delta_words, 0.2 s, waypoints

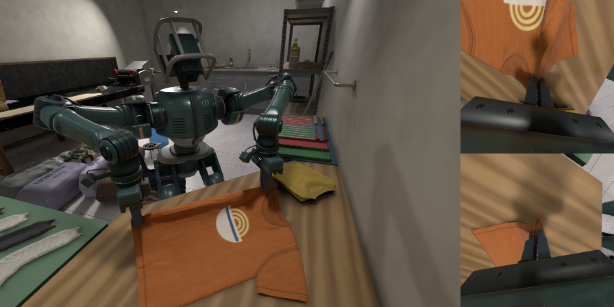R -246 405 432, -1 100 0, -38 0 92, 4. L 108 405 578, 0 100 0, -37 0 93, 4. Base. Camera 1300, 0 44 90, 100 1 0

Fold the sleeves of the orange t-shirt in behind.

R right 10 up 50 near 20 tipaway 0 close 3 L right 10 up 50 near 20 tipaway 0 close 3 B500500500
